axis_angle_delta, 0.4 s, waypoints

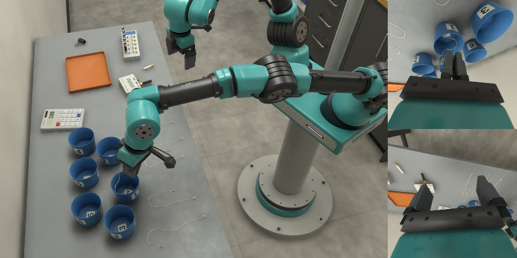R 509 -261 203, 0 0 -100, 0 100 0, 94. L 871 8 133, 28 -7 -96, 88 42 23, 5. Camera 1074 592 972, -39 -54 -75, -81 59 0

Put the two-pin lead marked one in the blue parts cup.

right position: 0.0 0.0 0.0
left position: 1.1 -1.1 -4.8; rotation: 0.26 -0.10 -0.96 17.2; gripper: 0.5
